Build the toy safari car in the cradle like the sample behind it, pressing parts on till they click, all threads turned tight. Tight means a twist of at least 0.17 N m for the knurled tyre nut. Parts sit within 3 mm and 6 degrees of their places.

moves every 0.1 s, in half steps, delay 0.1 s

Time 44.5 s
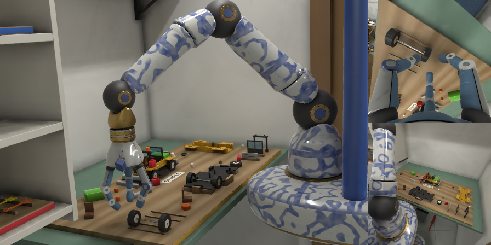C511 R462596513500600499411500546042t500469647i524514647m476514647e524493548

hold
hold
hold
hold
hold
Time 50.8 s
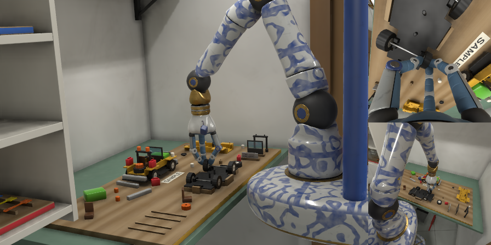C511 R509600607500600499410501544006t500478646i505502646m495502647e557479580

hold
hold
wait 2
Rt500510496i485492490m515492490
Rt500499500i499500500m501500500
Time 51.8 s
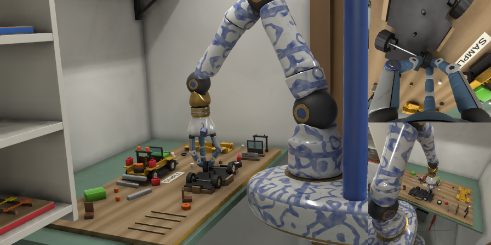C511 R508601607501600499411501545011t500477645i507504648m493504648e557479580

Rt500489501i511506499m489506499
Rt500482501i522512498m478512498
Rt500480501i519511499m481511499
Rt500493501i511507500m489507500
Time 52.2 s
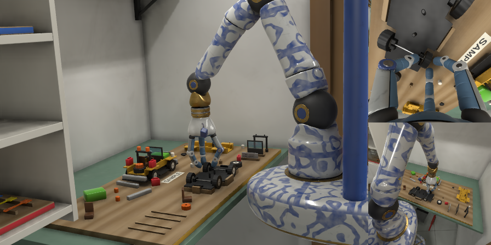C511 R509602607500600499411501545038t500464646i519511646m480511646e557479580

Rt500503501i503502501m497502501
Rt500507501m501500501
Rt500507500
Rt500505500i499500500
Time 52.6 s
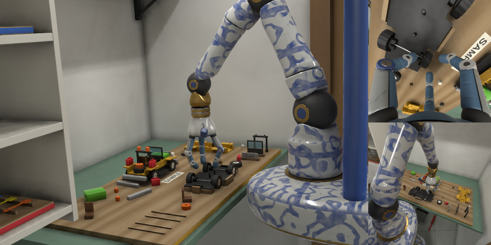C511 R509602607500600499411501545049t500463647i526515646m474515647e557479580

Rt500505500
Rt500505500
R500494500
R500482500
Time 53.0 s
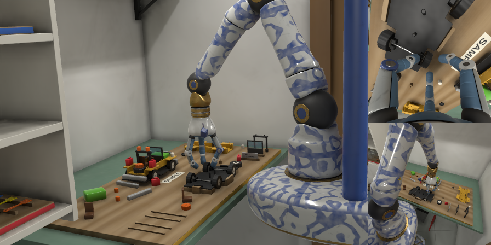C511 R509602607500600499411501545044t500470647i526515646m475515647e557479580

R493472493
R479468484500504500500
R460476469500508500500
R440490453500512500500
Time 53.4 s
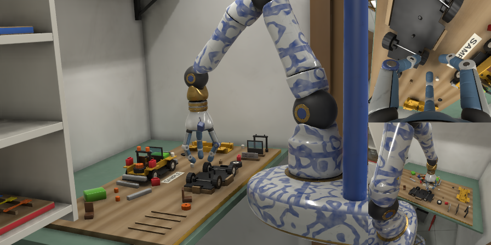C511 R506596604500600499411501546043t500471647i526515646m475515647e558478577

R424500441500516500500
R417502434500518500500
R416504431500518500500
R415504433500516503500
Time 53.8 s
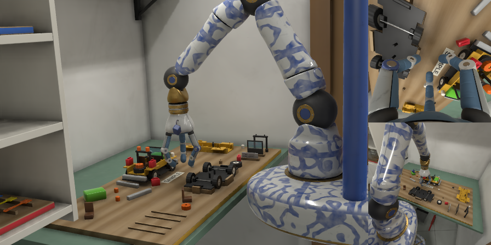C511 R490596592501600499417501556043t500471647i526515646m475515647e550480575

R414504434500516503500
R415502433500518503500
R421508438500516500500
R434516448500512500500
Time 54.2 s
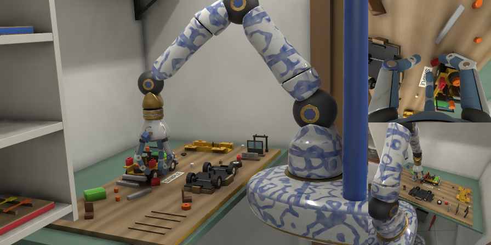C511 R472596577500600499425500566043t500471647i526515646m475515647e539485571

R456524465500508503500
R478528483500504503500
R494522495
hold
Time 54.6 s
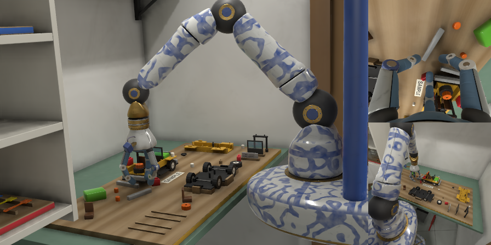C511 R464602571500600499429500570043t500471647i526515646m475515647e530490569

hold
hold
hold
R500500500t500499500i491495500m509495500
Ri486492500m514492500
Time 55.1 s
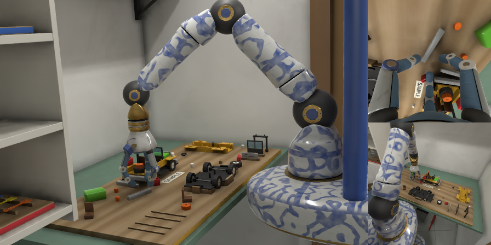C511 R464602571500600499429500570043t500471647i525515646m475514647e530491569

Rm512493500
hold
hold
hold
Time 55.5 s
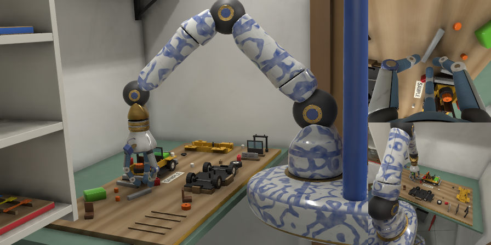C511 R464602571500600499429500570023t500470647i512507646m488507647e530491569

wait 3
R500512500
R500524500499500501500
R500528500
R500524500
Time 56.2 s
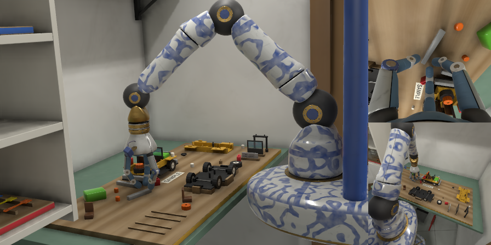C511 R464605571499600499429500570023t500470647i512507646m488507647e529492569

R500514500
hold
R500502500
Rm500501500
Rt500503500i498499500m502499500
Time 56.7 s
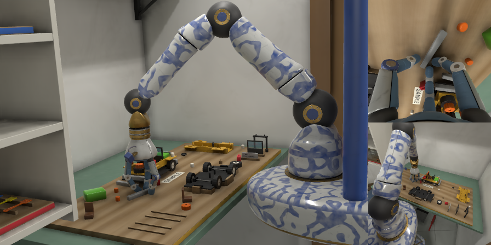C511 R464608571499600499429500570022t500470647i512507646m488507646e527493569

Rt500505500i496498500m504498500
hold
Rt500506500i496497500m505498500
Rt500505500i496497500m505497500
Rt500505500i496497500m505497500
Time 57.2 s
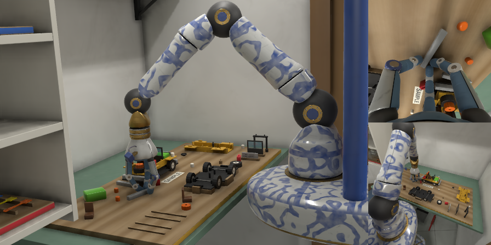C511 R464608571499600499429500570014t500476647i508505647m490506647e527493569

Rt500506500i496498500m506497499
Rt500503499i497498498m505498497
Rt500506497i492495495m510495494
Rt500510495i488492491m515492490
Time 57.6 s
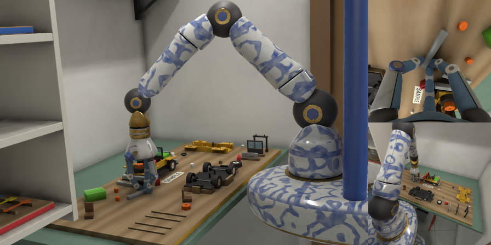C511 R464608571499600499429500570009t500479647i505504647m491505648e527493569

R500500497t500511495i487491491m515492491
R499488499m515492491
R501472501500502500500i487492491
R512450508500508500500
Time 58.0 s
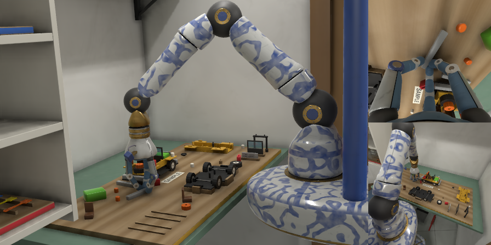C511 R464606570499600499429500570006t500480646i505503646m493504646e528493569

R526434513500514500500
R546446524500524500500
R564470534499532499500
R571486541499538499500
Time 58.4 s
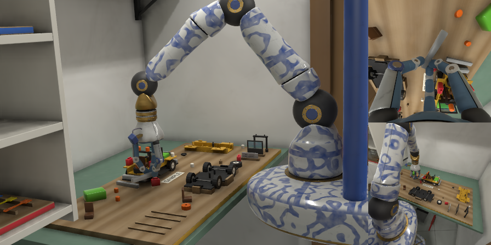C511 R471596574498600499438500579006t500480646i505503646m493504646e536486568

R574492541499538499500
R574494541501538499500
R572494539500540497500
R571494538500538497500
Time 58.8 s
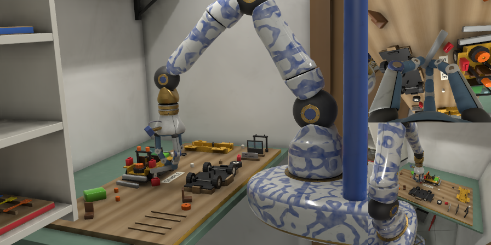C511 R486594583498600499462500593006t500480646i505503646m493504646e547480567

R572494539499538499500
R572494539500538500500
R572494539501538499500
R572492539500538497500
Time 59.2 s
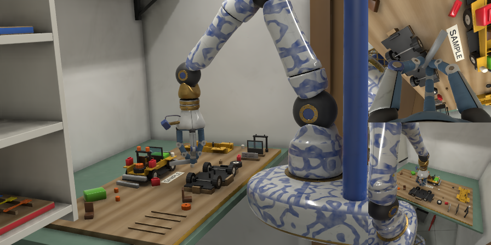C511 R502593592498600499490501599006t500480646i505503646m493504646e556476566

R572492539500538497500
R572494539500538497500
R572494539500538497500
R571494541501538499500
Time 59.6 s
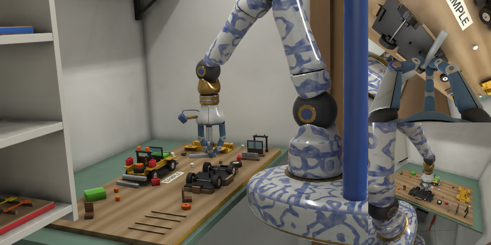C511 R517591600499600499518501598006t500480646i505503646m493504646e564473565

R570500539501538499500
R561522531500532500500
R545542525500524500500
R525546515500514497500
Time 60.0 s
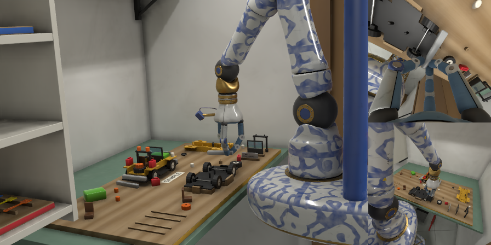C511 R530594608498600499542501591006t500480646i505503646m493504646e568472565

R509534505
R501518501
hold
hold
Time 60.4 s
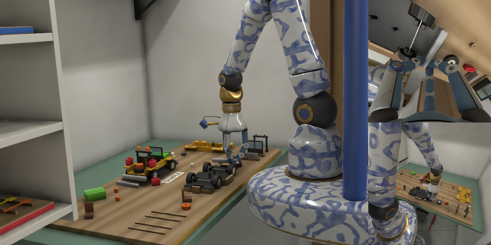C511 R532600609500600499546501589006t500480646i505503646m493504646e564474569

hold
hold
R501504499503500503500
R501508499504502504500
R500512497
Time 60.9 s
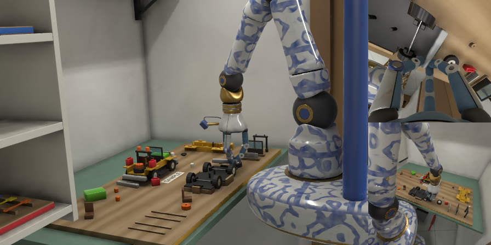C511 R533601609498600500546500589006t500480646i505503646m493504646e564474569

R501516499503502503500
R501516499
R500510500
R500506500
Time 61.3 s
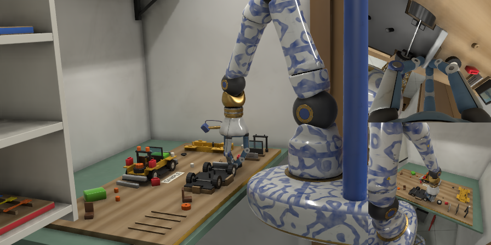C511 R533604609497600502547500588006t500480646i505503646m493504646e563474570

Rm514492491
hold
R500502500
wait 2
Rt500505498i493496496m507496496
Rt500499500i499500500m501500500
Ri501500500m499500500
Rt500498500i501501500m499501500
Rt500498500i502501499m498501499
Rt500497500i502501499m498501499
Rt500490501i513507500m489506500
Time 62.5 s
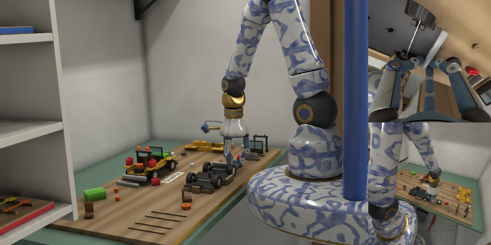C511 R533604609497600502547500588010t500478646i506504646m491505647e563475571

Rt500487500i517509500m487507500
Rt500487501i514507501
Rt500490500i511506501
Ri510505503
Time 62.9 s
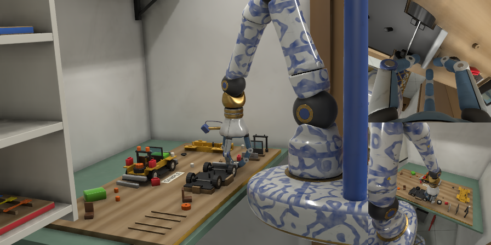C511 R533604609497600502547500588033t500468646i515510644m481511646e563475571

Rt500494501i511506504
Ri503501501
Rt500496502i499499500
hold
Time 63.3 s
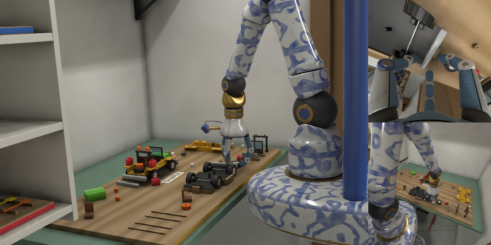C511 R533604609497600502547500588042t500466646i524514647m478512646e563475571

Ri498499500
R499496499i498499500
R499484499t500497502
R499474499
R500468500
